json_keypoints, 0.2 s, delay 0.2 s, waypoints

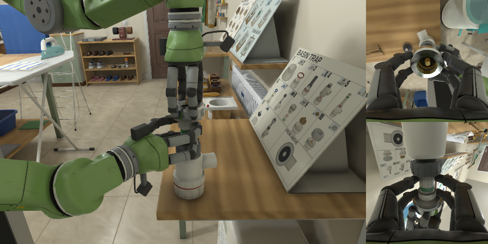R 389 30 157, 74 67 0, -67 74 0, 25, tips 18 -20 145, 18 20 145, -18 25 146, -18 -25 145. L 393 34 211, 0 -1 -100, -26 -97 1, 56, tips 19 36 146, 18 -36 146, -18 -35 146, -18 35 146. Base. Camera 348 -464 394, 6 91 -40, 100 -8 -3
{"right": {"points": [300.8, -50.9, 157.1, 404.5, 13.6, 157.2, 374.3, 46.6, 157.2], "thumb": [18.5, -20.5, 144.6], "index": [18.4, 20.2, 144.9], "middle": [-18.4, 24.8, 146.0], "ring": [-18.4, -24.7, 145.0]}, "left": {"points": [392.5, 35.2, 331.4, 382.9, -2.2, 211.6, 402.7, 71.1, 211.2], "thumb": [18.9, 36.4, 145.7], "index": [18.4, -35.6, 146.0], "middle": [-18.4, -35.4, 146.0], "ring": [-18.4, 35.4, 146.1]}, "base": [0.0, 0.0, 0.000]}

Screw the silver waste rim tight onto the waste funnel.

{"right": {"points": [300.7, -51.1, 157.5, 398.9, 19.4, 158.0, 378.3, 41.6, 157.9], "thumb": [17.7, 4.6, 133.6], "index": [19.4, -18.9, 121.8], "middle": [-17.4, -19.5, 121.8], "ring": [-17.4, 19.9, 119.2]}, "left": {"points": [392.1, 35.8, 329.3, 381.7, 7.1, 209.2, 402.9, 64.9, 209.4], "thumb": [18.1, 8.3, 137.7], "index": [19.4, 3.4, 132.1], "middle": [-17.4, 3.6, 132.0], "ring": [-17.4, -3.5, 132.1]}, "base": [0.7, -0.9, 0.000]}
